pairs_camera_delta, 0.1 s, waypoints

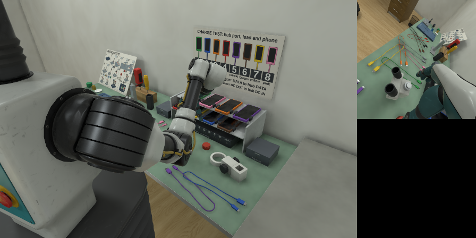R 51 -20 930, 4 85 52, -76 -31 57, 96, tips 15 -10 124, 21 102 125, 4 103 126, -13 104 122, -28 102 103. Base. Camera 1442, -4 -85 -52

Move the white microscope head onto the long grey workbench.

position x=-32 y=+8 z=+45 rotation rx=-0.1 ry=-13.8 rz=-8.5 thumb thumb_x=+0 thumb_y=+0 thumb_z=+0 index index_x=+0 index_y=+1 index_z=+0 middle middle_x=+0 middle_y=+0 middle_z=+1 | base forward=+1 left=+0 turn_left=+0.1
